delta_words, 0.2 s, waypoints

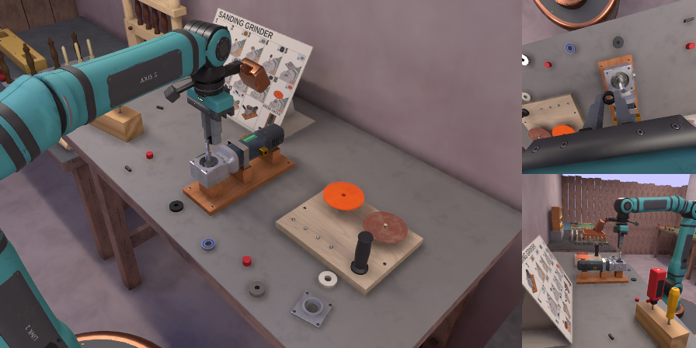R -109 607 889, 0 100 0, -67 0 74, 19. Base. Camera 810, 0 63 78, 100 0 0

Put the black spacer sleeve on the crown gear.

R left 15 down 1 away 22 tipaway 0 close 10 B499500500
